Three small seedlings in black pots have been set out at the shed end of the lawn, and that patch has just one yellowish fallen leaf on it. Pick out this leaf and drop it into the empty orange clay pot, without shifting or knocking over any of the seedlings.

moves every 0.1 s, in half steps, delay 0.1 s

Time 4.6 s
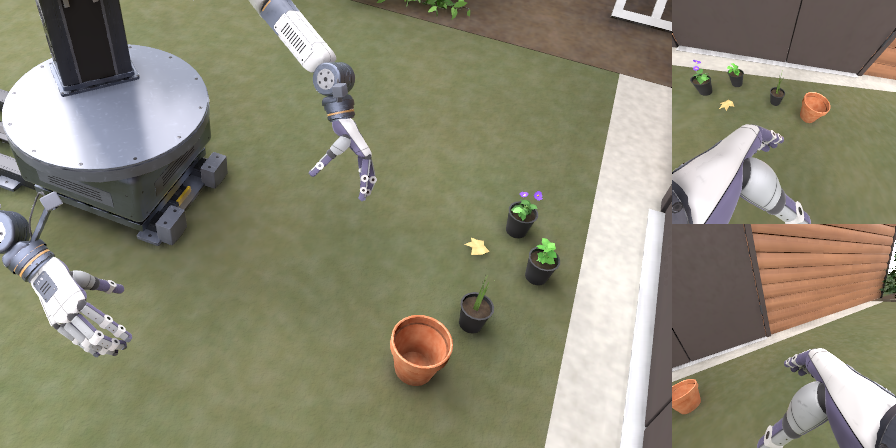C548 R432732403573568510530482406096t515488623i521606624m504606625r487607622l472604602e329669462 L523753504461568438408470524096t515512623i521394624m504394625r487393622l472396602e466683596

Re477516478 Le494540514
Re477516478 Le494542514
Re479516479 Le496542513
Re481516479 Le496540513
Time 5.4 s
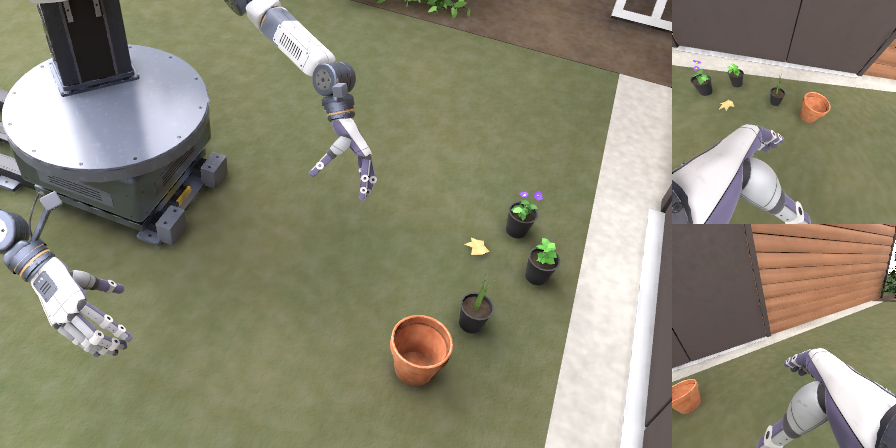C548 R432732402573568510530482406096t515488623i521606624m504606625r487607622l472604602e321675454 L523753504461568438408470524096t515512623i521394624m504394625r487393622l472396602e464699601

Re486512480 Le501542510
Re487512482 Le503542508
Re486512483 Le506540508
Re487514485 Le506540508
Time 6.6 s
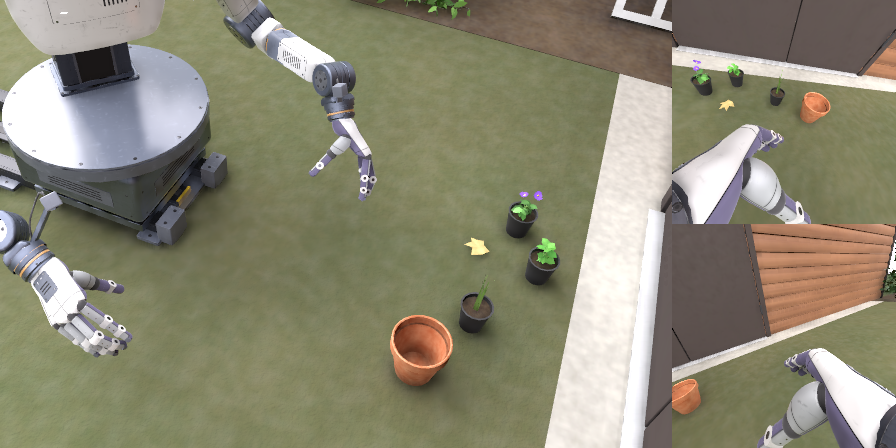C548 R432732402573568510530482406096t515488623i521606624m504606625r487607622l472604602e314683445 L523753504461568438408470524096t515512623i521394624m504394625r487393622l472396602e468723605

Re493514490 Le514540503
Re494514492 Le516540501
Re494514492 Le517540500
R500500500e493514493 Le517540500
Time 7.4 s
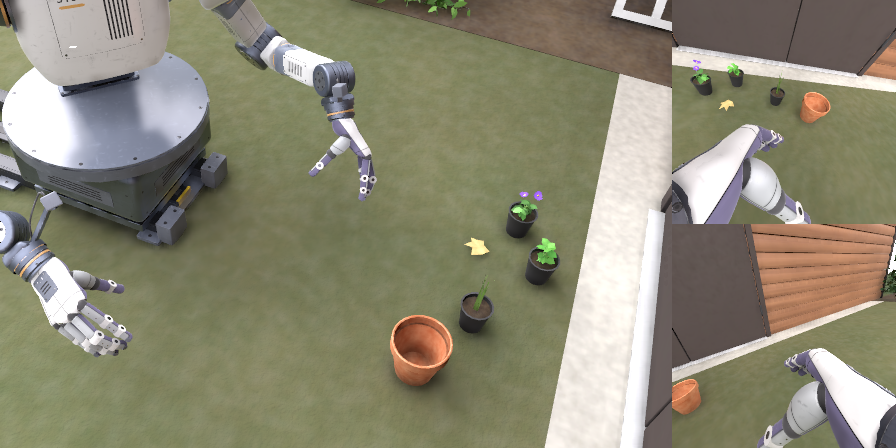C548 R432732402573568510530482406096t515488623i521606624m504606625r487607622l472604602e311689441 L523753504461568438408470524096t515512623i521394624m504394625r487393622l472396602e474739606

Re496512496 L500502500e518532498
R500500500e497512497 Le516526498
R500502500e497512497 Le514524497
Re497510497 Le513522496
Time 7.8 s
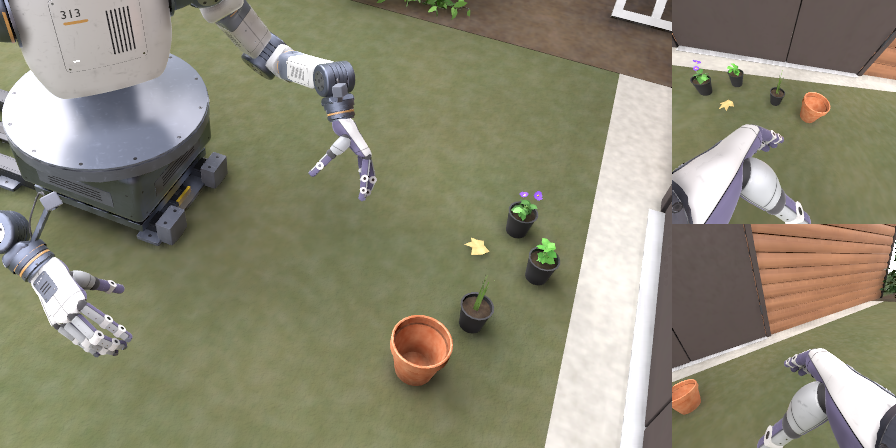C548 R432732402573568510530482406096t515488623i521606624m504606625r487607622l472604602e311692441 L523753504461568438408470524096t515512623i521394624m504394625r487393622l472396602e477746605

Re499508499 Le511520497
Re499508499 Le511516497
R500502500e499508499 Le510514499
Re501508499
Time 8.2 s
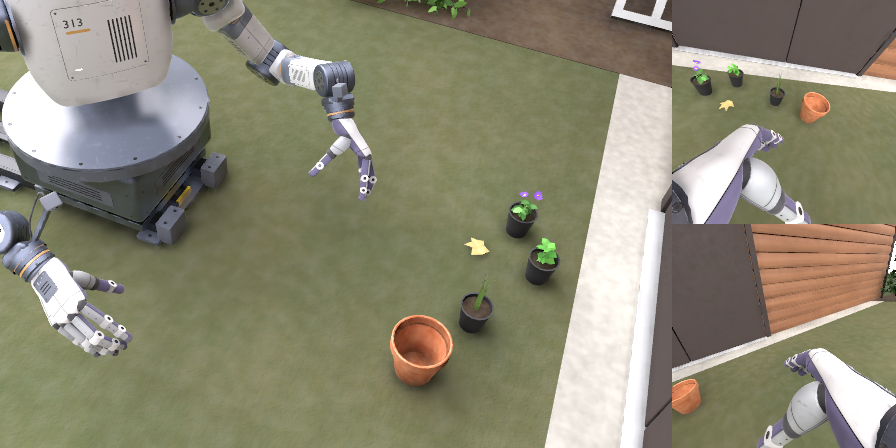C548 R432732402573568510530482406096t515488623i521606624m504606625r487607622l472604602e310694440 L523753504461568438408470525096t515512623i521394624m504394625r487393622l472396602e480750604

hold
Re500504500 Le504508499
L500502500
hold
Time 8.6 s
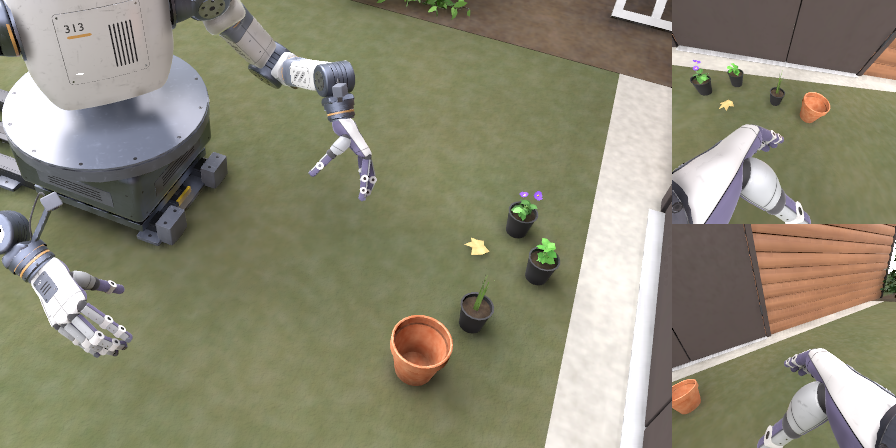C548 R432732402573568510530482406096t515488623i521606624m504606625r487607622l472604602e310695440 L523753504461568438408470525096t515512623i521394624m504394625r487393622l472396602e481752604

L500500500
hold
hold
Lm500501500
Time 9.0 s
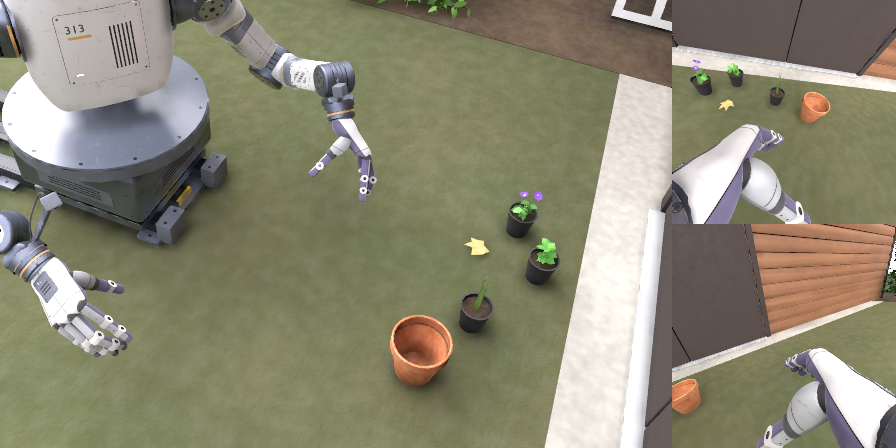C548 R432732402573568510530482406096t515488623i521606624m504606625r487607622l472604602e310695440 L523753504461568438408470525096t515512623i521394624m504394625r487393622l472396602e481752604

Li498500500m500515500r500508501l500501501
Li496500500m500547485r500538496l502520507
Li495500500m501555465r502563471l505552498
Lm502542453r502554450l507562471
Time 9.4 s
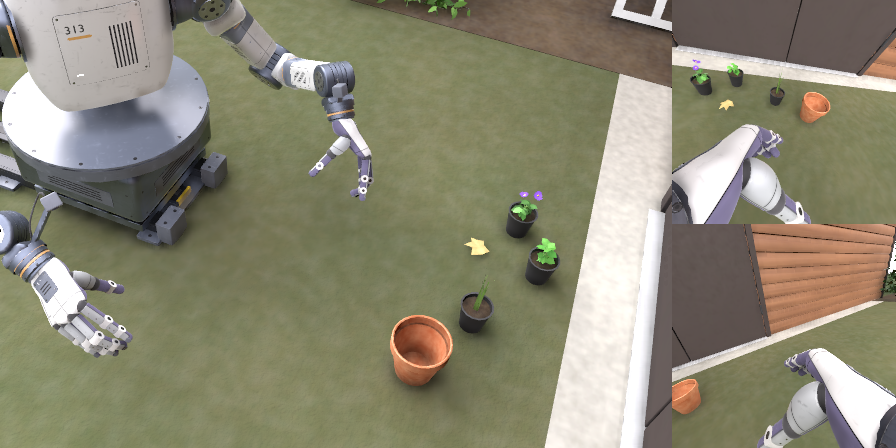C548 R432732402573568510530482406096t515488623i521606624m504606625r487607622l472604602e310695440 L523753504461568438408470525081t515512623i517394624m504439610r487434616l474420609e481752604

Li498500500m502517464r502526451l505541452
Lr501504473
Ll500500485
Lr500500498l501500498
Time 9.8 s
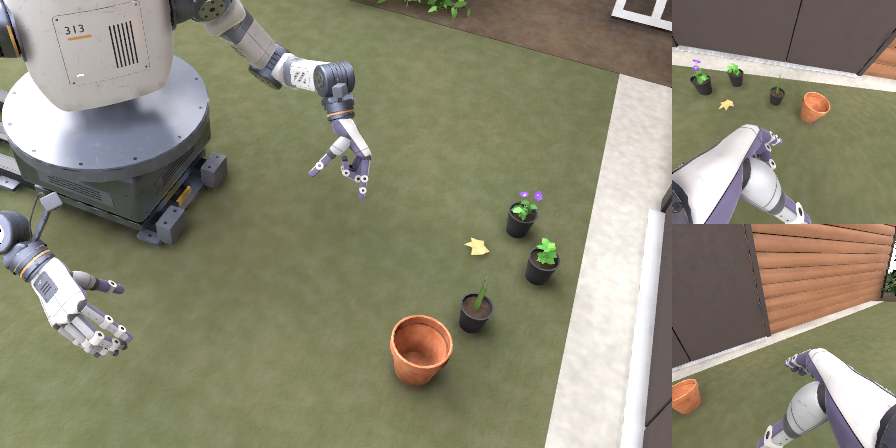C548 R432732402573568510530482406096t515488623i521606624m504606625r487607622l472604602e310695440 L523753504461568438408470525072t515512623i516395624m506456575r490460568l478461563e481752604

L523508506500494497500t500489501i500511501r500500499l500500497
L561524518499480493500r500500499
L593538528499470490500t500493501
L602546533499466487500t500495500i500504500
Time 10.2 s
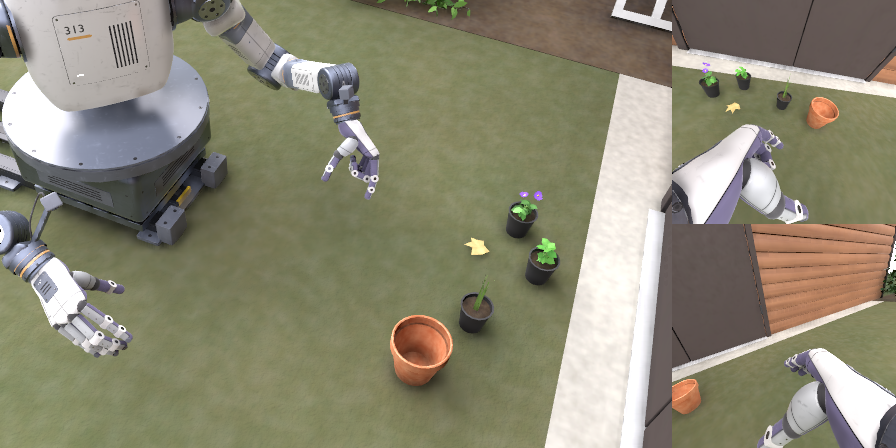C548 R432732402573568510530482406096t515488623i521606624m504606625r487607622l472604602e310695440 L530756505468568434405472517057t515502624i516405625m506456575r490460567l478461560e480752604

L603548535500466486500t500493501i500508501m500500499r500500499
L599552536500464486500t500497500i500502500m500501500
L602554536499464487500
L599556536499464487500
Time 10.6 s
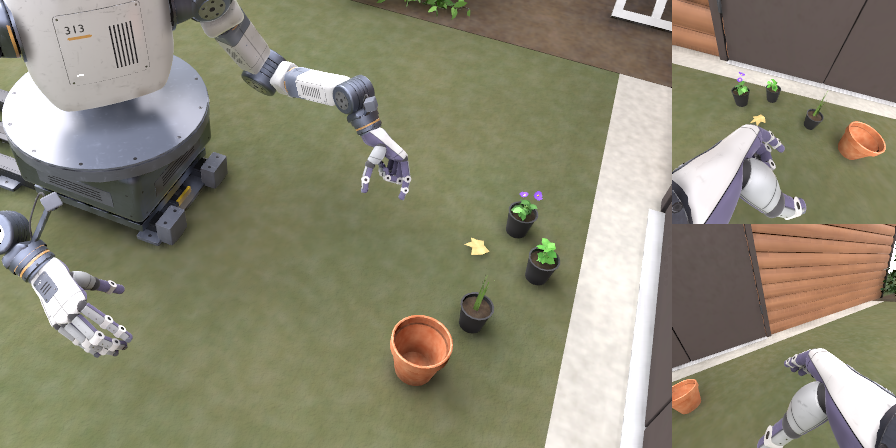C548 R432732402573568510530482406096t515488623i521606624m504606625r487607622l472604602e310695440 L551766512490570429402481495050t515498625i516410625m506456574r490460566l478461559e477755602

L599558536499464487500e494520463
L598560535500464486500e497520455
L596560531500464486500e501520445
L599562528500464486500e504520431
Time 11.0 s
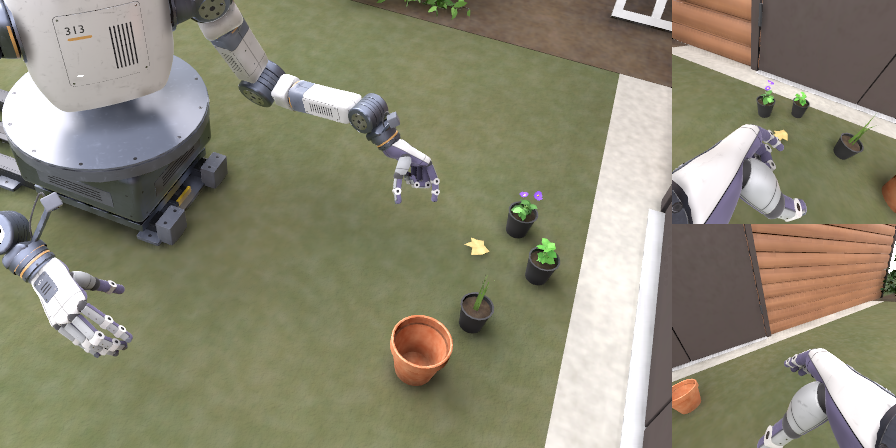C548 R432732402573568510530482406096t515488623i521606624m504606625r487607622l472604602e310695440 L572777519512569429404489473051t515499625i516408625m506457575r490460566l478461559e475759595

L598566523499464487500e509518419
L596568519499464487500e515512408
L589570509499466487500e519506401
L581568501499470487500e526498397
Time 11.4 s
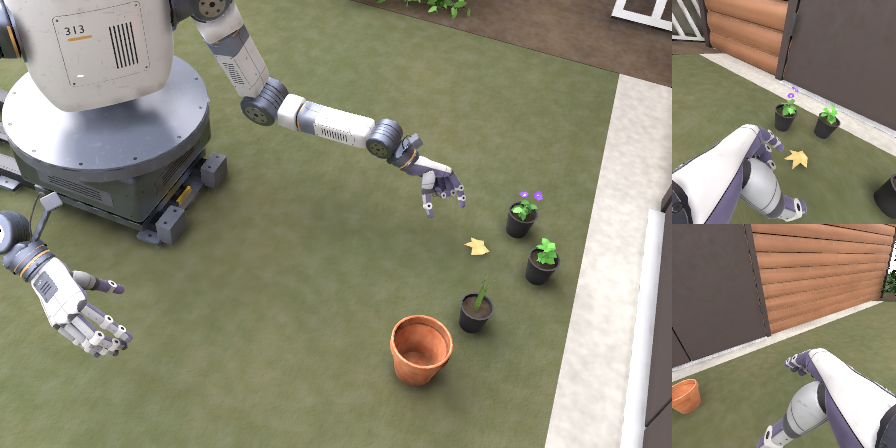C548 R432732402573568510530482406096t515488623i521606624m504606625r487607622l472604602e310695440 L592790523534566434413496451051t515499625i516408625m506457574r490460566l478461559e477762581

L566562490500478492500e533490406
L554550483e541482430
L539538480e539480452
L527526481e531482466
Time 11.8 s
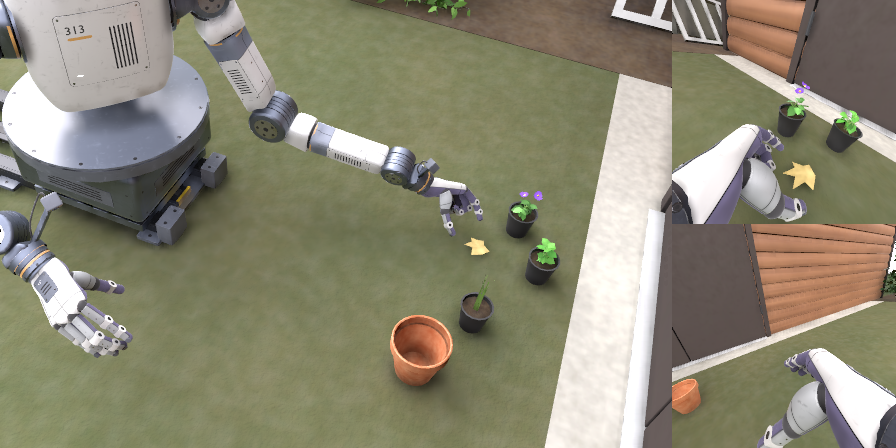C548 R432732402573568510530482406096t515488623i521606624m504606625r487607622l472604602e310695440 L605801521545564438419499441051t515499625i516408625m506457574r490460566l478461559e484760564

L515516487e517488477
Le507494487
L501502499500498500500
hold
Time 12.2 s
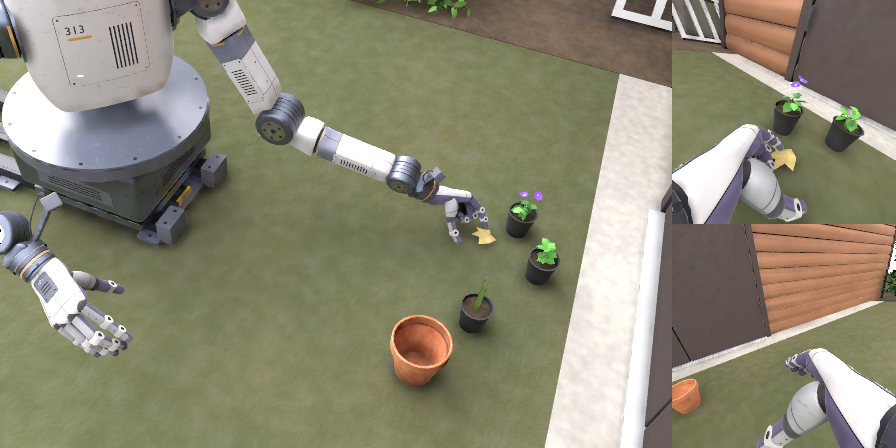C548 R432732402573568510530482406096t515488623i521606624m504606625r487607622l472604602e310695440 L607804519545564438419500441051t515499625i516408625m506457574r490460566l478461559e488757559

hold
L506486508500490500500t500504500i500496501
L510474518500478500500
L517474531500468500500t500503500
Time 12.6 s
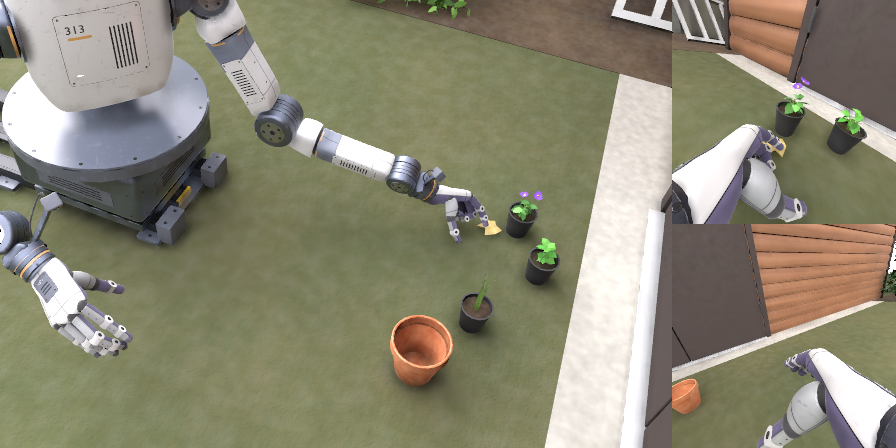C548 R432732402573568510530482406096t515488623i521606624m504606625r487607622l472604602e310695440 L608802521549564441424500436056t515502625i515404626m506457574r490460566l478461559e487757555

L519490538500466500500
L519504535500472500500
L516514530500480500500
L511520520500488500500
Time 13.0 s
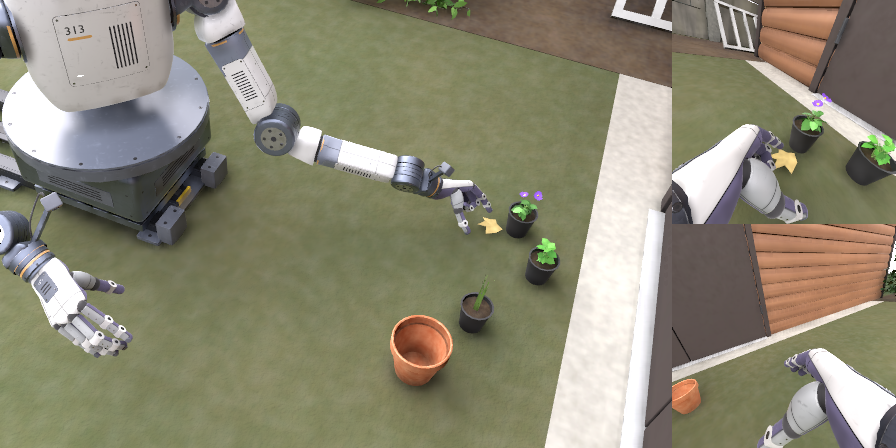C548 R432732402573568510530482406096t515488623i521606624m504606625r487607622l472604602e310695440 L612801528559564451436499423057t515503624i515404626m506457574r490460566l478461559e487755547

L507518513
L503510506
L501502504
hold
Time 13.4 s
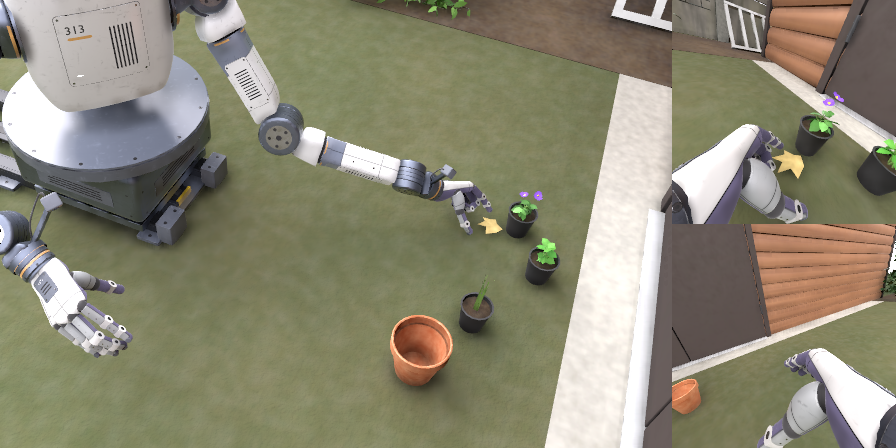C548 R432732402573568510530482406096t515488623i521606624m504606625r487607622l472604602e310695440 L613804530561564453439499421057t515503624i515404626m506457574r490460566l478461559e490753545

hold
hold
L500500506 B500500499
L503502517500498500500 B500500495
L504500533500496500500e502504521 B500500490
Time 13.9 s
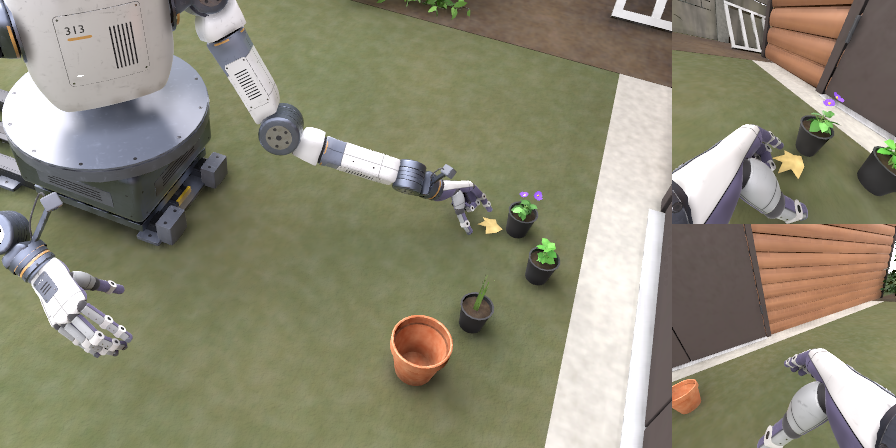C548 R432732402573568510530482406096t515488623i521606624m504606625r487607622l472604602e310695440 L613804530560564453439499421057t515503624i515404626m506457574r490460566l478461559e490754546

L505500547500494500500 B500500486
L503500557501492499500 B500500483
L505502561500492500500 B500500481
L506498562500492500500 B500500480
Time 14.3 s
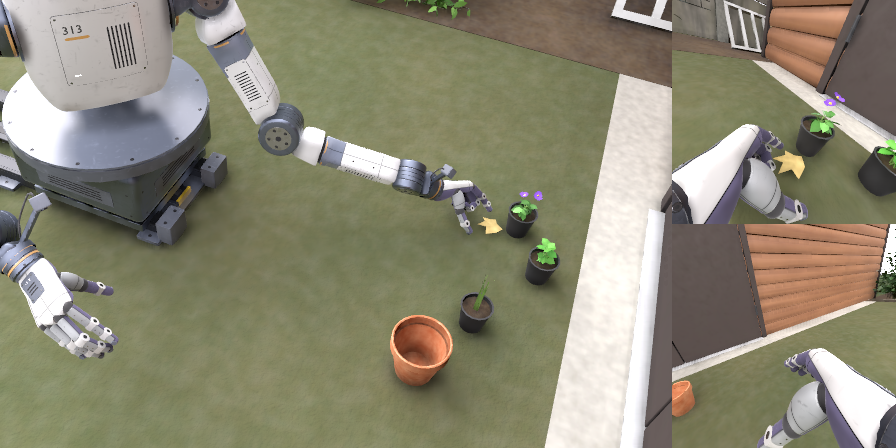C548 R427732401573568508527482405096t515488623i521606624m504606625r487607622l472604602e306695443 L613804530561564453439500421057t515503624i515404626m506457574r490460566l478461559e490755546

L506498559500492500500 B500500481
L505500547500494500500 B500500485
L503502534500496500500 B500500489
L503500520
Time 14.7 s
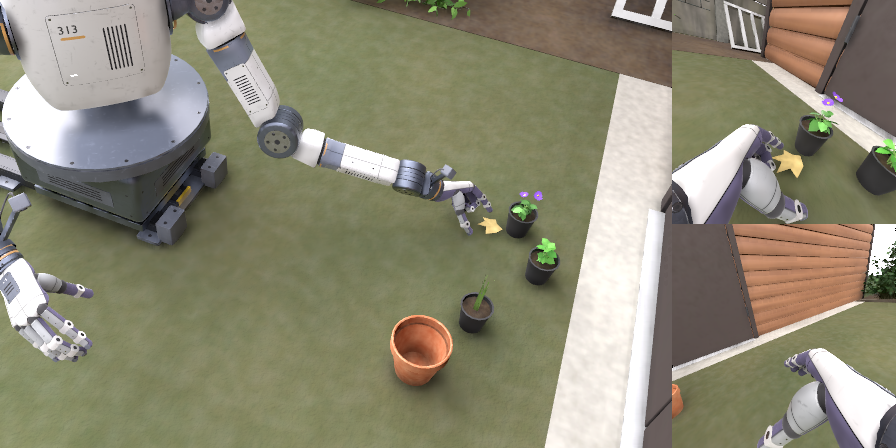C548 R418732399573568504521482404096t515488623i521606624m504606625r487607622l472604602e300695448 L613804529561564453439500421057t515503624i515404626m506457574r490460566l478461559e489756546

hold
L500500503
hold
hold
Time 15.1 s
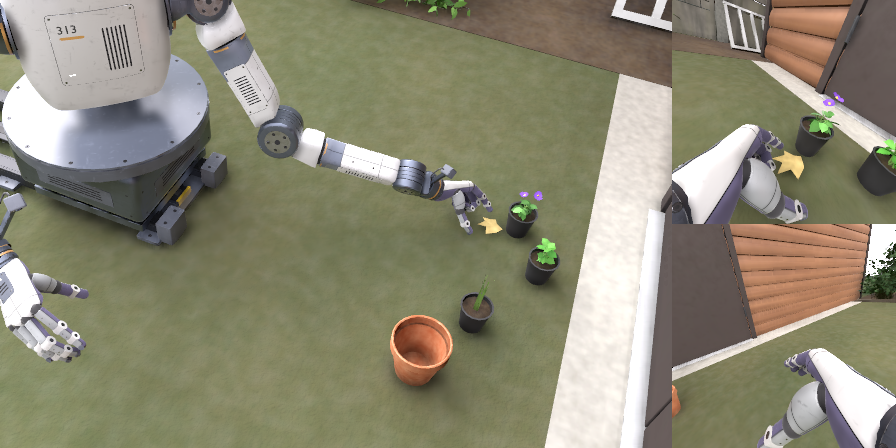C548 R417732399573568503521482404096t515488623i521606624m504606625r487607622l472604602e299695449 L614804530561564453439500421057t515503624i515404626m506457574r490460566l478461559e489756546

hold
L482474521500492500500
L463450543500486500500
L454442553500484500500
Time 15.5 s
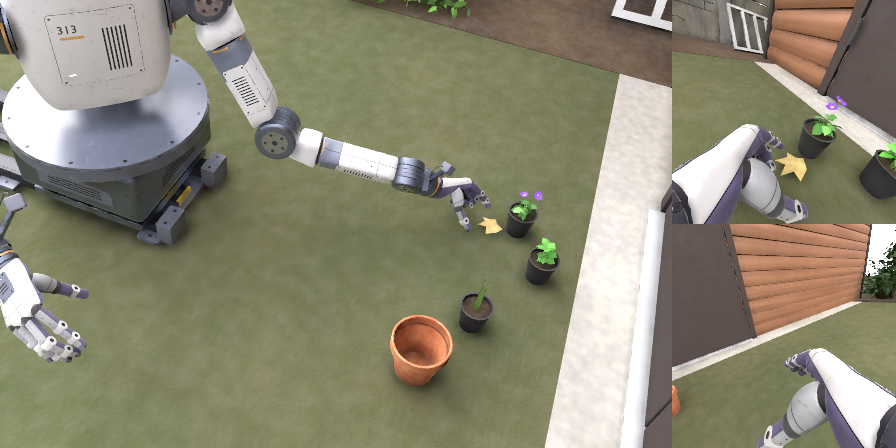C548 R417732399573568503521482404096t515488623i521606624m504606625r487607622l472604602e299695449 L611801533562564455441500419057t515503624i515404626m506457575r490460566l478461559e488757546

L461454545500486500500
L473470533
L487484521
L496496510500498500500
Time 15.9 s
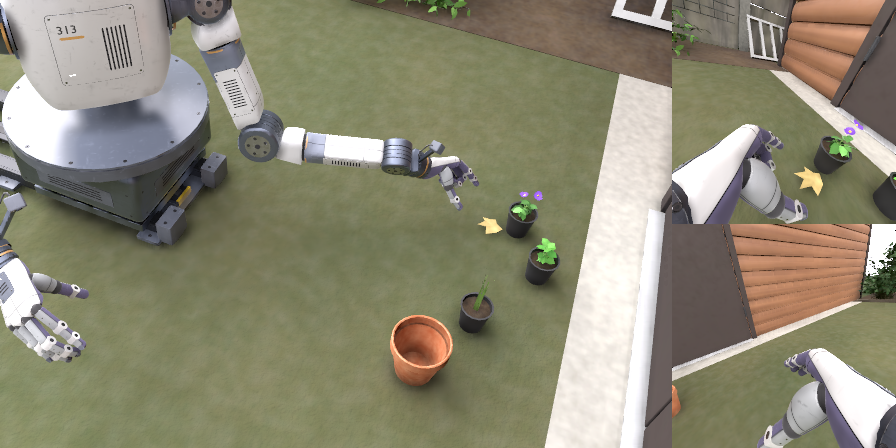C548 R417732399573568503521482404096t515488623i521606624m504606625r487607622l472604602e299695449 L605793541565564459447500415057t515503624i515404626m506457575r490460566l478461559e478761548

hold
L500500500
hold
hold
L524524487
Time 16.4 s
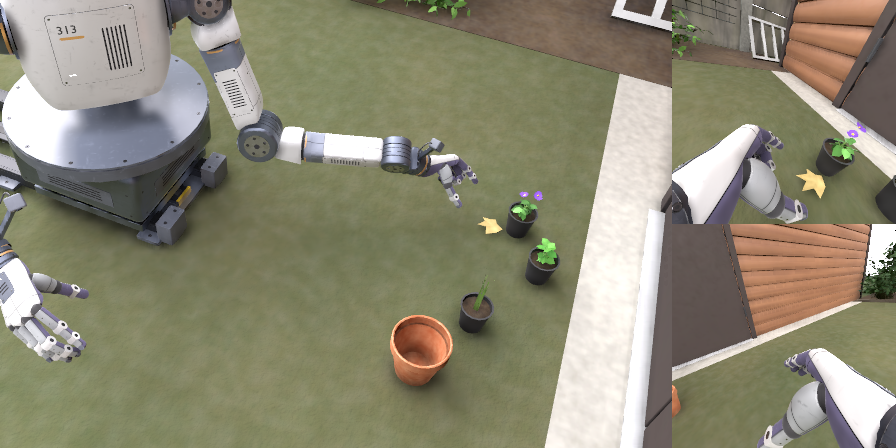C548 R417732399573568503521482404096t515488623i521606624m504606625r487607622l472604602e299695449 L605792542566564460448500415057t515503624i515404626m506457575r490460566l478461559e477762548

L547544476
L554552469
L547544473
L534532480
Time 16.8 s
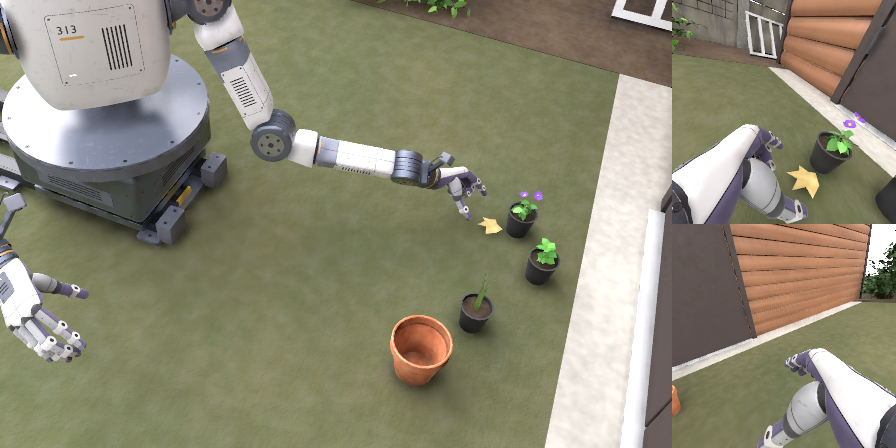C548 R417732399573568503521482404096t515488623i521606624m504606625r487607622l472604602e299695449 L614801537566564460448500415057t515503624i515404626m506457575r490460566l478461559e488756544

L521520487
L510510493
hold
hold
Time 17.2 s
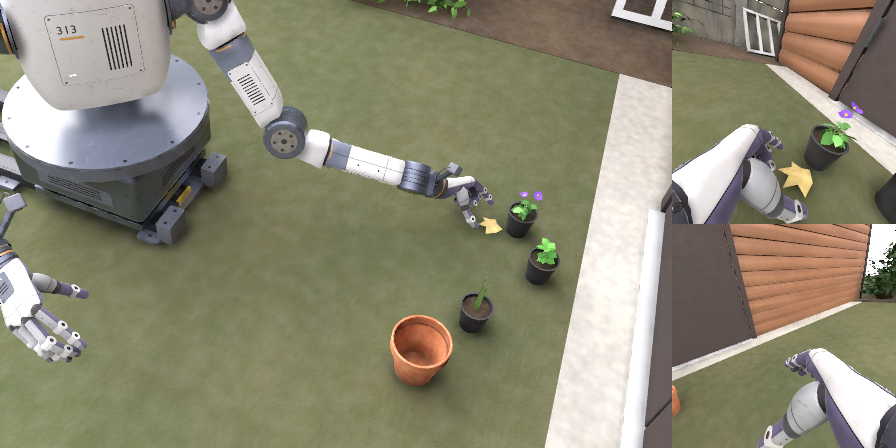C548 R417732399573568503521482404096t515488623i521606624m504606625r487607622l472604602e299695449 L616804535566564460448500415057t515503624i515404626m506457575r490460566l478461559e492753542

hold
L518518490t500489500i500510500
L534534480
L534534477t500489500i500509499
L520524489t500490500i500509500
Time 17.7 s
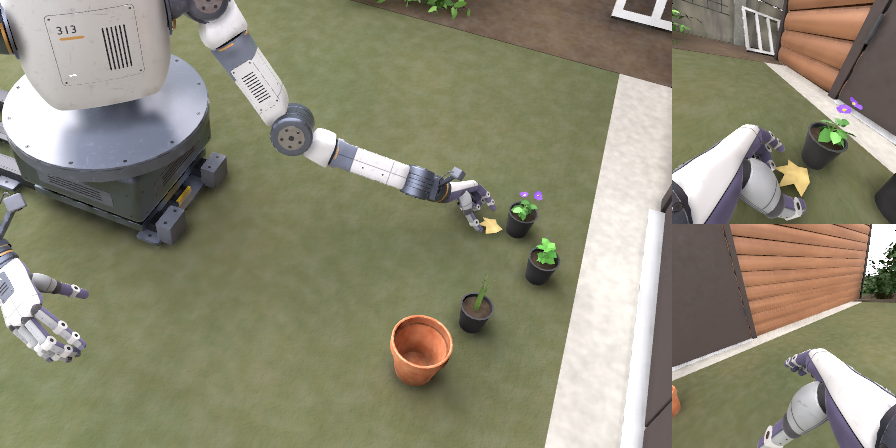C548 R417732399573568503521482404096t515488623i521606624m504606625r487607622l472604602e299695449 L620807533566564460448500415045t515495625i516412626m506457575r490460566l478461559e499749543

L508512497t500490500i500510500
Lt500490500i500512500
Lt500491500i500512500
Lt500491500i500513500
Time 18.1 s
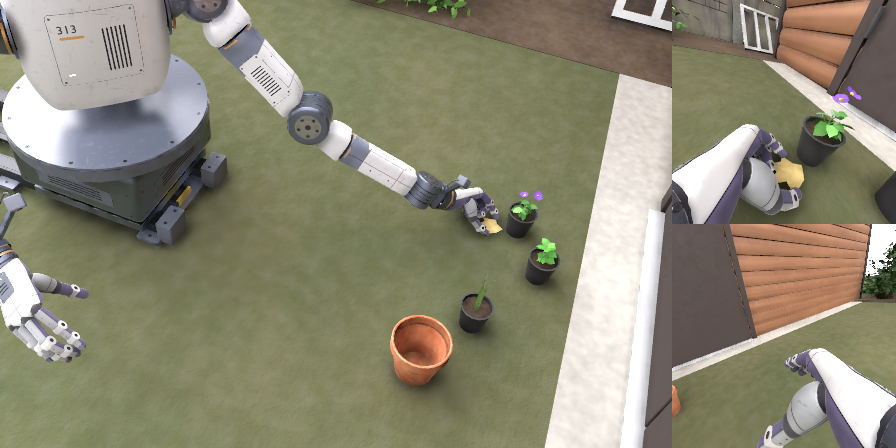C548 R417732399573568503521482404096t515488623i521606624m504606625r487607622l472604602e299695449 L622810532566564460448500414028t515483625i516424626m506457574r490460566l478461559e506743544

Lt500491500i500513500
Lt500489500i500507500
Lt500497499i500505498m500499499
Lt500497498i500505497m500500497r500500498l501499498
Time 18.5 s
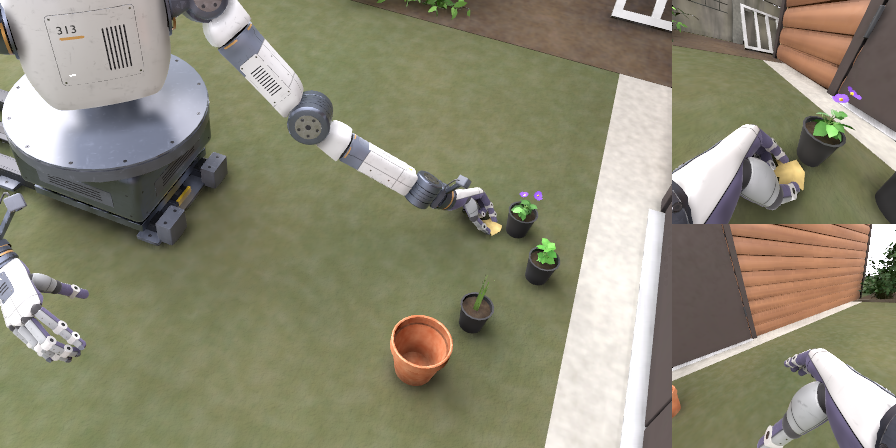C548 R417732399573568503521482404096t515488623i521606624m504606625r487607622l472604602e299695449 L622810532565564460448500414016t515476626i515434627m506457574r490460566l478461559e506743544

Lr500500497
Lt500496499m500500497r500500497l501500497
Li500503500m500500497r500500497l500500498
L499486499
